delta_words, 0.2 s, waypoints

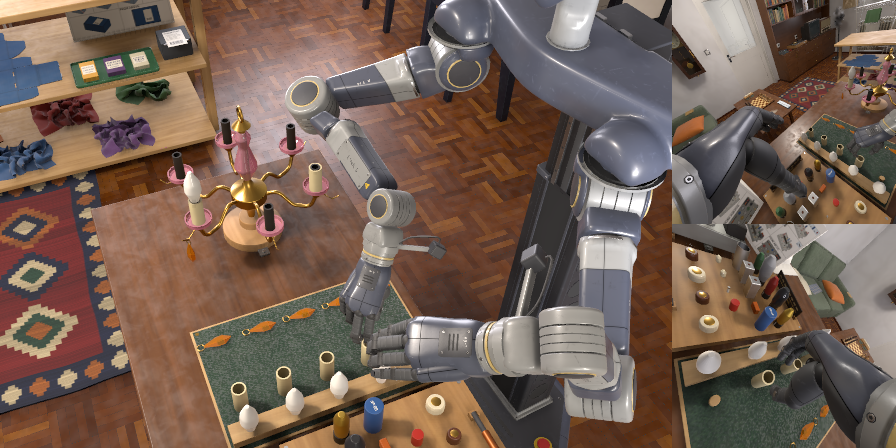R 68 1104 806, 1 100 0, -43 0 -91, 40, tips 15 19 124, 24 75 125, 6 75 125, -10 40 66, -21 39 59. L 112 785 537, -13 91 40, 98 16 -6, 96, tips 15 12 123, 21 -106 124, 4 -106 125, -13 -107 122, -28 -104 102. Base. Camera 1217, 0 72 70, 100 0 0

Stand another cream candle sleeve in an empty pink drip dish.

R down 23 near 1 cw 2t500501500r500501499l500500500 L down 1 B500500500
